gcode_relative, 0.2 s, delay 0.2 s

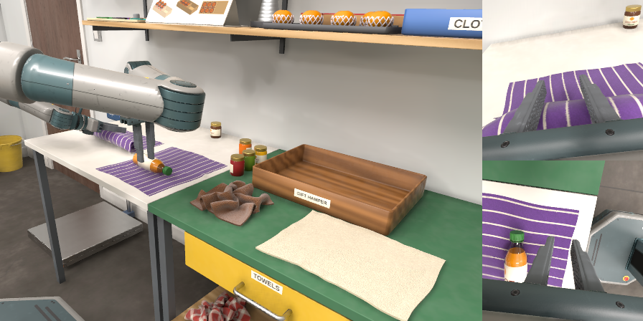R 463 -256 112, 0 0 -100, -100 2 0, 28. L 694 252 52, 94 -3 -34, -3 -100 0, 56. Base. Camera -195 -1180 529, 72 59 -36, 64 -77 3

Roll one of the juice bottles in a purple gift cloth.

T2 G91 G1 X0.3 Y-0.2 Z-0.5
